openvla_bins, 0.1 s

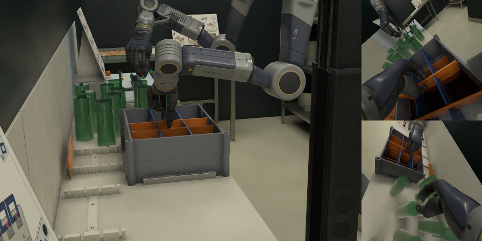R -123 -163 1624, 3 96 28, -26 27 -93, 15, tips 15 32 124, 23 62 125, 6 62 125, -10 40 66, -22 39 59. L -34 0 1329, 0 93 37, 18 36 -91, 14, tips 15 -32 124, 24 -61 125, 6 -62 125, -10 -41 65, -22 -39 59. Base. Camera 475, -3 -96 -27

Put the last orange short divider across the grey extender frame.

128 128 128 128 128 128 38 128 128 128 128 128 128 128 128 128 128 128 128 128 128 128 128 115 124 128 128 128 37 128 128 128 128 128 128 128 128 128 128 128 128 128 128 128 128 128 128
